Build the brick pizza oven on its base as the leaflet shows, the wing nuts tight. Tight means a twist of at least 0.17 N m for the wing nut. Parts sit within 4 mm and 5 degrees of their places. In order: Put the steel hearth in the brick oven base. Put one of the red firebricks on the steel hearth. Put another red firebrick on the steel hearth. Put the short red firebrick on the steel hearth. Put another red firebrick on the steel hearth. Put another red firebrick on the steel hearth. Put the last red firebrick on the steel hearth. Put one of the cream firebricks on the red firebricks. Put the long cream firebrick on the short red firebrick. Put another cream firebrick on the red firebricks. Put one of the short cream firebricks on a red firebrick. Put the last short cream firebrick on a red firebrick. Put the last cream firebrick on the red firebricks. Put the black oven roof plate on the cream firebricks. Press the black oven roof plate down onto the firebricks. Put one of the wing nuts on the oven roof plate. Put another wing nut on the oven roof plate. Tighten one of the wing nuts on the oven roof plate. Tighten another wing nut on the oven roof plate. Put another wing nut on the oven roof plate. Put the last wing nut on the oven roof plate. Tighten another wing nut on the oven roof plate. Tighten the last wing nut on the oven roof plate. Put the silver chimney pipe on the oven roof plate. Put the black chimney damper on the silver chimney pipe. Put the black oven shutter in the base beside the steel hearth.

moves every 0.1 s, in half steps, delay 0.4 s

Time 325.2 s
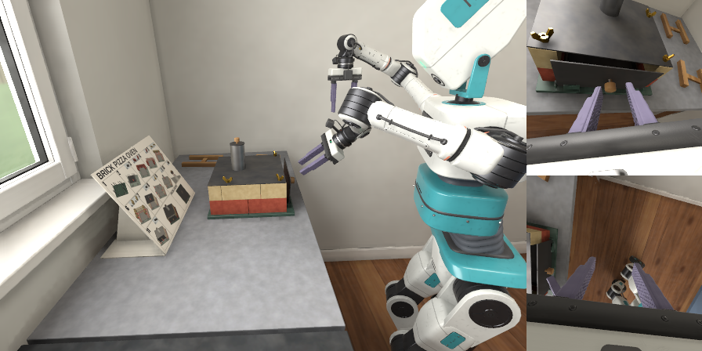C522 R583554561500600500599500510070e650519574 L533600512429564528498458591044e558529427

done
